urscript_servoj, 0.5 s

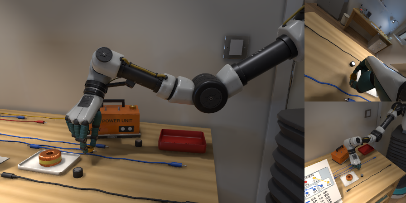R joints 51 12 63 43 -95 -61, 619 -236 871, 0 0 -100, 44 90 0, 10, tips 15 30 124, 16 65 126, 7 45 63, -10 43 56, -22 42 51. Torso joints 322. Base. Camera 539 359 1138, -15 -96 -23, -99 15 3
servoj([0.8899, 0.2035, 1.1058, 0.7422, -1.6650, -1.0649])
rq_move(228)
set_thumb([0.015, 0.030, 0.124])
set_index([0.016, 0.065, 0.126])
set_middle([0.007, 0.045, 0.063])
set_ring([-0.010, 0.043, 0.056])
set_little([-0.022, 0.042, 0.051])
set_torso([0.322])
set_base([0.000, 0.000, 0.0000])

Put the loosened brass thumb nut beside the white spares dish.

servoj([0.8995, 0.1878, 0.9822, 0.7397, -1.6105, -1.1818])
rq_move(255)
set_thumb([0.017, 0.042, 0.121])
set_index([0.017, 0.052, 0.122])
set_middle([0.007, 0.044, 0.063])
set_ring([-0.011, 0.043, 0.056])
set_little([-0.021, 0.041, 0.051])
set_base([0.000, 0.000, 0.0004])
